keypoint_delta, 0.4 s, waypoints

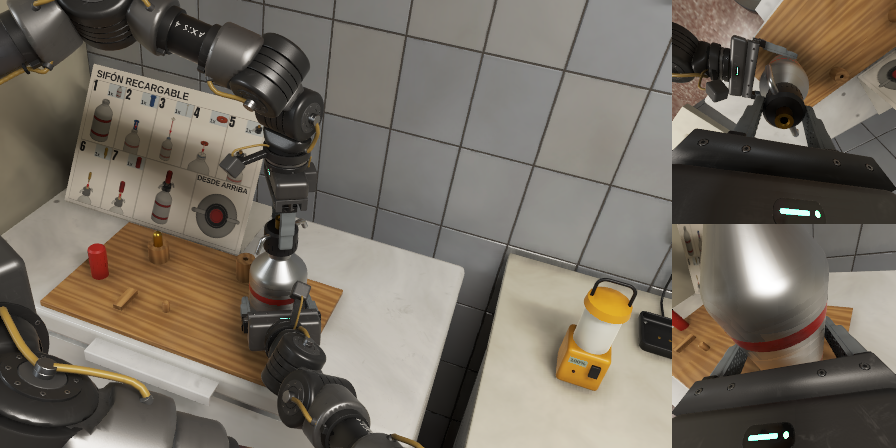R -25 766 814, -17 31 94, 98 0 18, 96. L -24 607 814, 0 100 0, -24 0 97, 53. Base. Camera 842, 6 58 81, 99 -10 0

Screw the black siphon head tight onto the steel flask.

R500500500510500502491500499 L499500501556501480446501519 B500500500
